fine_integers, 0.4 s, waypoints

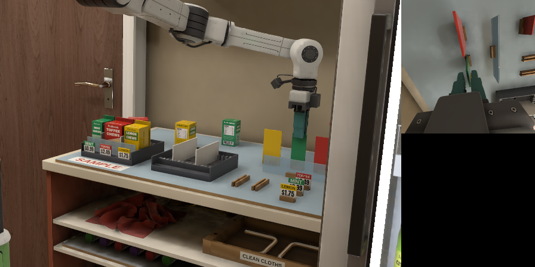R 851 -279 117, 1 0 -100, -100 -1 -1, 16. Base. Camera -579 -747 436, 85 47 -22, 49 -87 4
85078,-27887,11725,-22265,22073,-19,1560,0,0,0

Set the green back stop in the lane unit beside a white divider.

85094,-27948,10587,-22166,22180,-22,1560,8,-17,1
